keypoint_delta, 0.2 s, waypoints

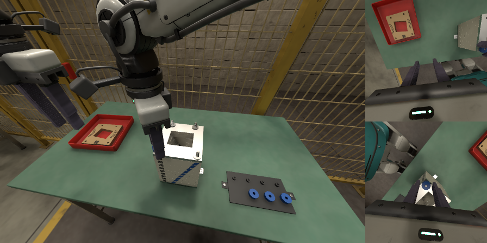R -69 269 206, 0 100 0, -42 0 91, 42. L -300 211 240, 0 100 0, 99 0 -16, 46. Base. Head 1 41. Camera 473, 0 65 76, 100 0 0

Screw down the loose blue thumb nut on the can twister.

R500498500500499500500499500 L500500500500500500500500500 B500500500 E501500
